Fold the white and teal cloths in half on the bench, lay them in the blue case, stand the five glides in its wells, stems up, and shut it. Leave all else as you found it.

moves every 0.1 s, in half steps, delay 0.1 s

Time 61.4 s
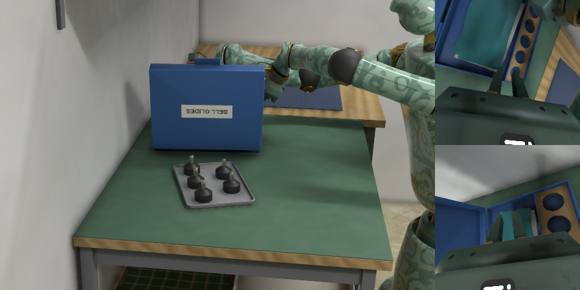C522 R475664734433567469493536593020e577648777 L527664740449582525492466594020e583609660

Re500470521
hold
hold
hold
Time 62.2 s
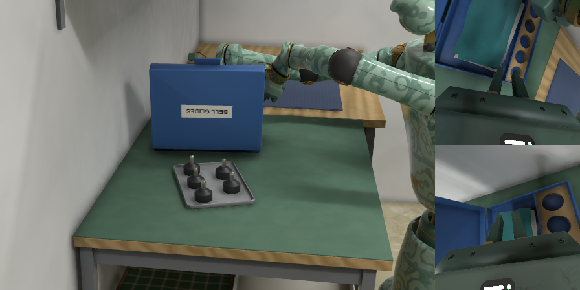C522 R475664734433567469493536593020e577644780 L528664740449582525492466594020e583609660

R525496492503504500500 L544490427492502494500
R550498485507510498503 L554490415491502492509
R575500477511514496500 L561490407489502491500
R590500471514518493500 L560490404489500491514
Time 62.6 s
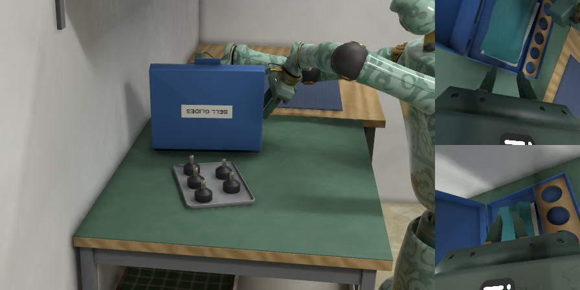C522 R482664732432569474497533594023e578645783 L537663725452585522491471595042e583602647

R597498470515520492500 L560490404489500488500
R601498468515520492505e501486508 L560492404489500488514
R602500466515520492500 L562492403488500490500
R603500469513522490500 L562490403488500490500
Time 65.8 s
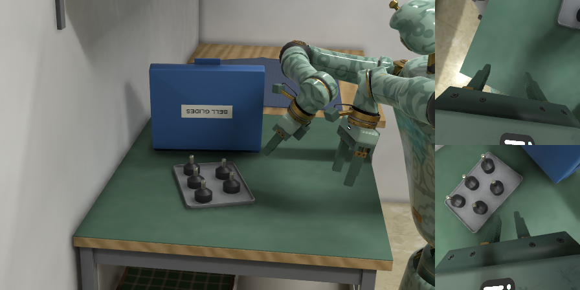C522 R535664650448582524541500591028e557617712 L571656592475597496483500599070e605593529

B507522503
B503511501
hold
hold
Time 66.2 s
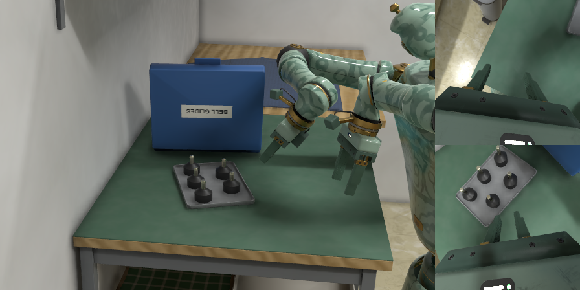C522 R533664641448582523541500591028e554617701 L570656584475597496483500598070e604593518

hold
hold
R457500495
R414500493
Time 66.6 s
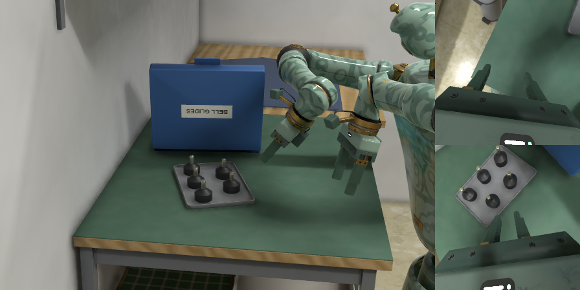C522 R532664641448582523541500591028e554617701 L570656584475597496483500598070e604593518

R392502492
R399500493
R436500495
R477498499500498503500e500522494
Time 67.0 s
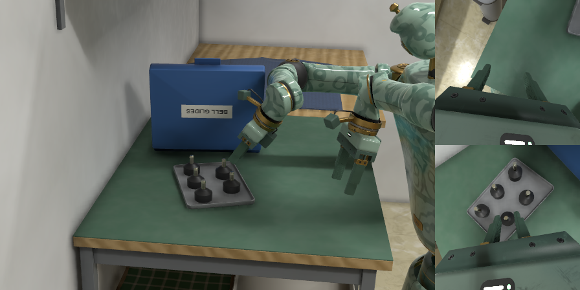C522 R512665639449583524541499591028e553626698 L570656584475597496483500598070e604593518

R497498500
hold
R500504500
R501526498
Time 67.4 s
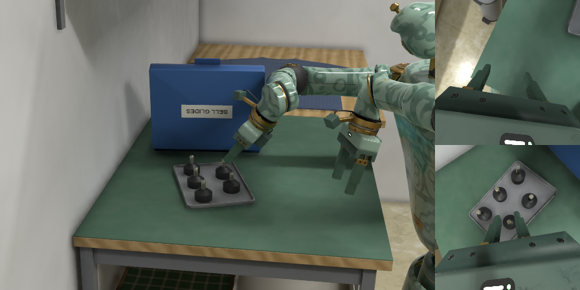C522 R510665639448582523540500592028e553630697 L570656584475597496483500598070e604593518

R501550496
R501554496
R501544498
R503526500
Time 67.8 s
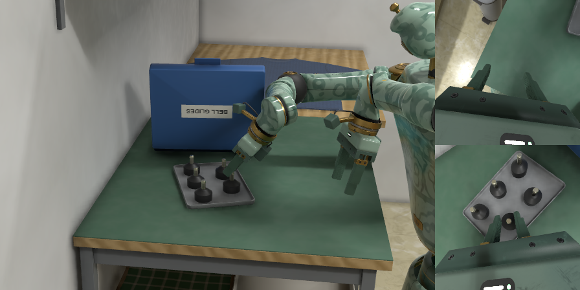C522 R510675638448582523540500591028e553636697 L570656584475597496483500598070e604593518

R503510500
R503502500
hold
hold
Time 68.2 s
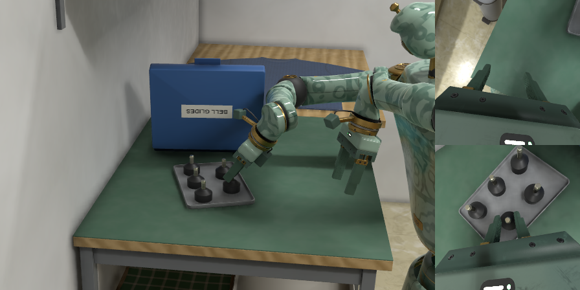C522 R511677638448582523540500592028e553637697 L570656584475597496483500598070e604593518

R500498500500500500472
hold
hold
hold
R502496501
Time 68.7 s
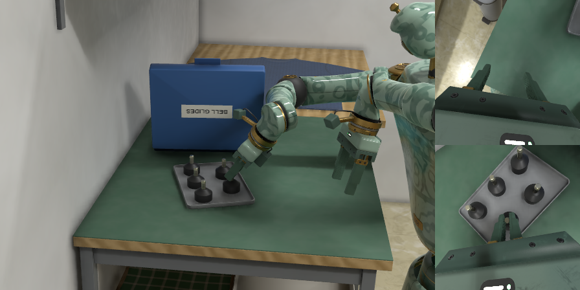C522 R511676638448582523540500592009e553637697 L570656584475597496483500598070e604593518

R502476501
R502450501
R503428503
R511420509500502500500
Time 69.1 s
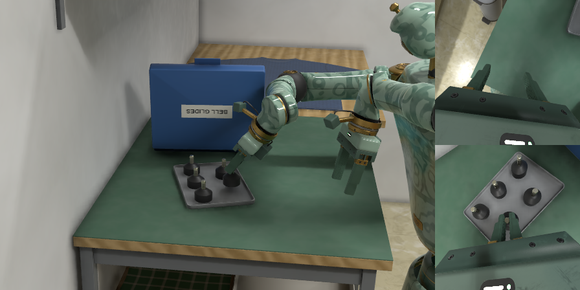C522 R511670638447582523540500592009e553634697 L570656584475597496483500598070e604593518

R531438534500504500500
R550464561500506500500
R565484581500508500500
R569492588501508498500
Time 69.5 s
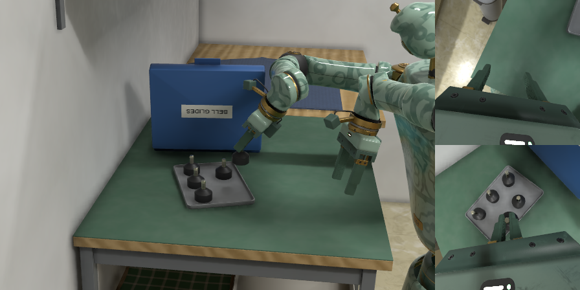C522 R518659647447582524542501591009e554622704 L570656584475597496483500598070e604593518

R571494589501508498500e527468583
R568496590501508498500
R564498594501508498500
R559498597500510497500
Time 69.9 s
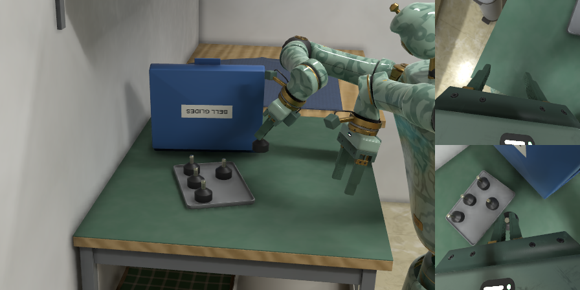C522 R531658665448581526547501588009e559616722 L570656584475597496483500598070e604593518

R552500602
R542502604501504498500
R529504608501500498500
R514504610501494498500
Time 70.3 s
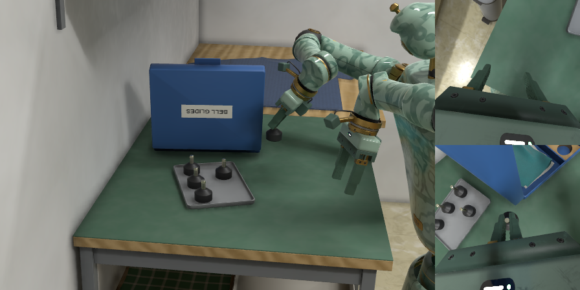C522 R541658689450582528549501587009e575616746 L570656584475597496483500599070e604593518

R499504609501488498500
R488504610503484500500
R479508608502480501500
R472510604500478500500
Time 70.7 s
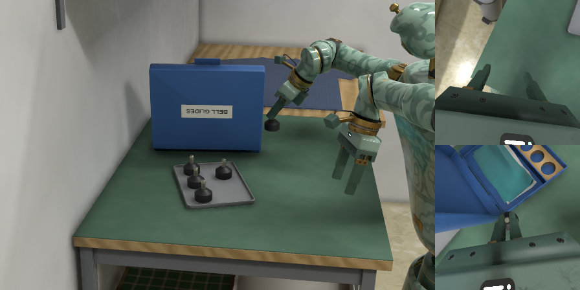C522 R540659709448582523541500591009e591625761 L570656584475597496483500599070e604593518

R466512602500476500500
R463514599500474503500
R462516594500472503500
R464516585500474503500
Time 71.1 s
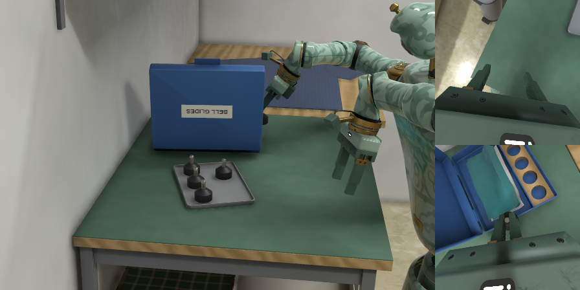C522 R531663732445582513522500597009e617629771 L570656584475597496483500598070e604593518

R469514573500478503500
R474512559500482503500
R484506534
hold
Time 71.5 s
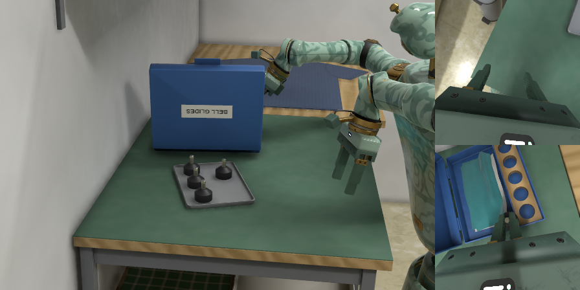C522 R526666744443582506510500599009e623628772 L570656584475597496483500598070e604593518

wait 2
R501500498
hold
R500500497
R500500497
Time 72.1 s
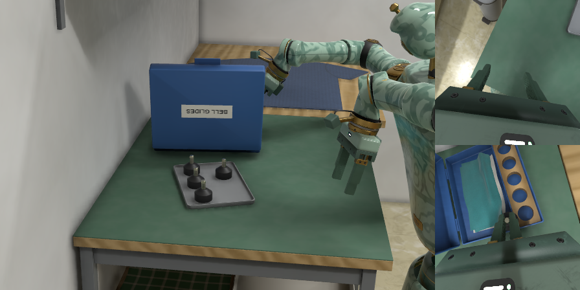C522 R526666744442582506510500599009e623628772 L570656584475597496483500598070e604593518

hold
hold
R496504523
R491508548
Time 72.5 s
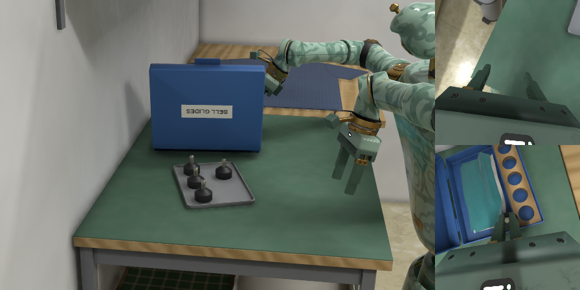C522 R525666744442582506510500599009e623628772 L570656584475597496483500598070e604593518

R489512556
R490512552
R493520536500500500500
R497528519
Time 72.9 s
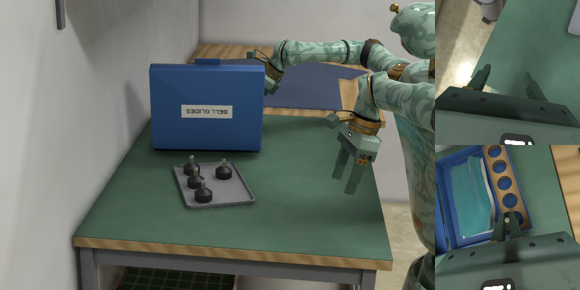C522 R523669754443582505510500600009e625628772 L570656584475597496483500598070e604593518

R499530507
R502524501
R503514500
hold
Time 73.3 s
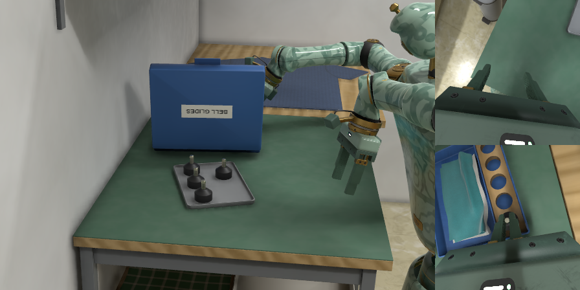C522 R522675756443582505510500600009e625628772 L570656584475597496483500598070e604593518

hold
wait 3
R500496500
hold
hold
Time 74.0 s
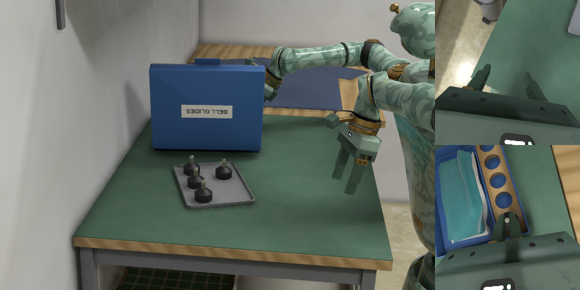C522 R523675756443582505510500600009e625628772 L570656584475597496483500598070e604593518

hold
R500504500
R502508501500500500518
hold
hold
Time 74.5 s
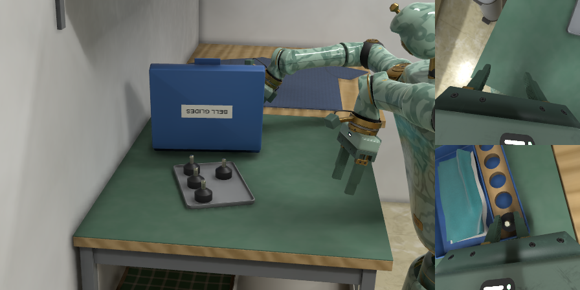C522 R522676756443582505510500600027e625628772 L570656584475597496483500598070e604593518

hold
R501496498
R501478498
R501456496
R510442479500504500500
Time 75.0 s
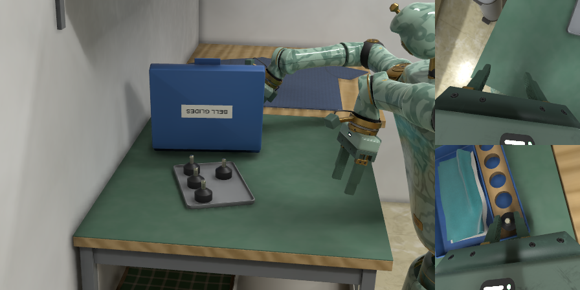C522 R523673756443582505510500600027e625628772 L570656584475597496483500598070e604593518

R520442454500508500500
R534452426500514500500
R541464406500518500500
R543472394500520500500
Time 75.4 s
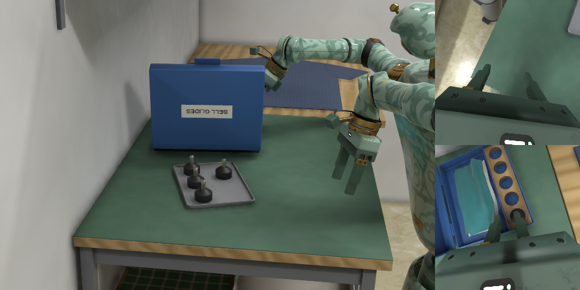C522 R528663745443582509517500599027e623628772 L570656584475597496483500598070e604593518

R541474390501518498500
R538478391501518498500
R535482388500516500500e400506475
R531486387498516499500e386494461
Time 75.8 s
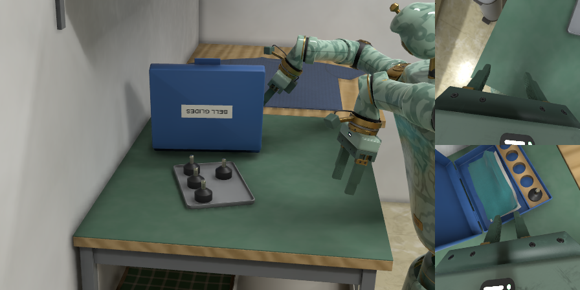C522 R535658726445582516528500596027e613629770 L570656584475597496483500598070e604593518

R526488383501514498500e372480444
R520496381501510498500e371470427
R512502378500508500500e378458415
R499506381
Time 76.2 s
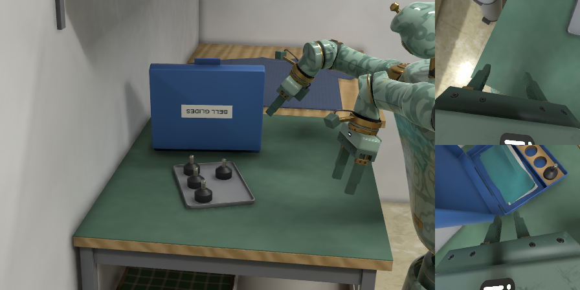C522 R541656699447582522538500592027e582624755 L570656584475597495483500598070e604593518

R488508382
R468514389498496499500
R448518398498492499500
R425522415498488499500
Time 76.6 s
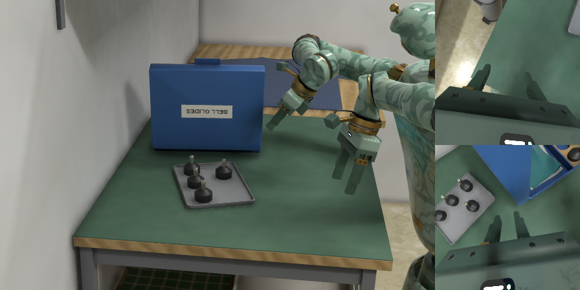C522 R538658678447582523539500592027e568618739 L570656584475597495483500598070e604593518

R410520433497488500500e462570439
R401518450499488502500
R401514463499490502500
R410512473499492502500
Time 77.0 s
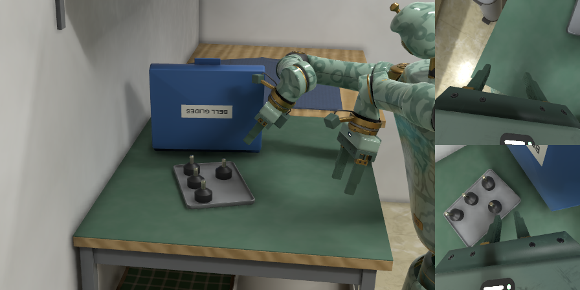C522 R521662663446582519532499595027e559629724 L570656584475597496483500598070e604593518

R428510483499494502500
R457504492
hold
hold
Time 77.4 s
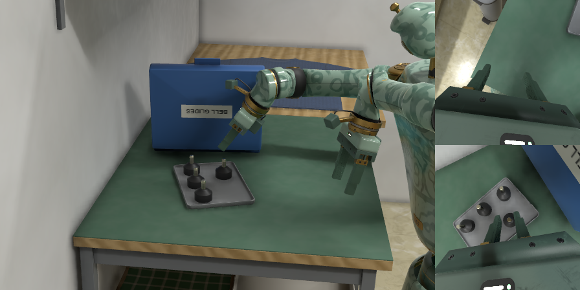C522 R506664658446582516528500596027e557637717 L570656584475597496483500598070e604593518

R499502504
R499506504
R499530504
R500556503
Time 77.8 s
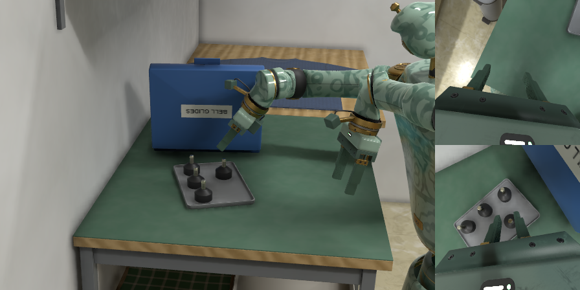C522 R506664659445582516528500596027e557638717 L570656584475597496483500598070e604593518

R499560502
R500546500
R503526500
R503512500
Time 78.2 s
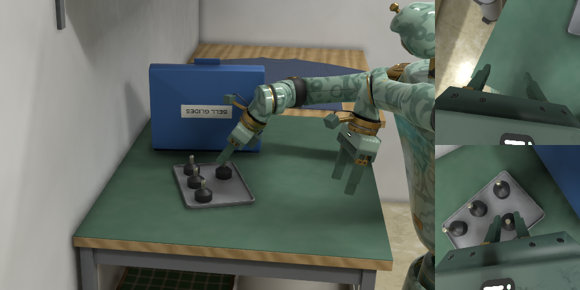C522 R505675659445582516528500596027e558645718 L570656584475597496483500598070e604593518

hold
hold
R502500501500498500473
hold
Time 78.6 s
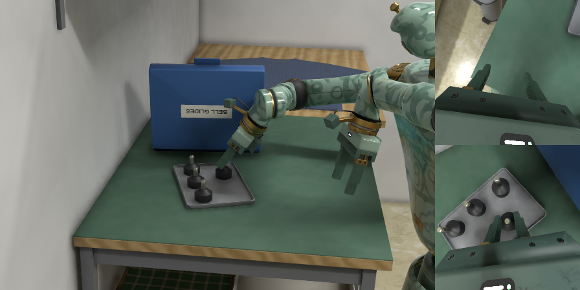C522 R505677659445582516528500596027e558646718 L570656584475597496483500598070e604593518

R500500500500500500500
R501500498
R501496498
R503474500
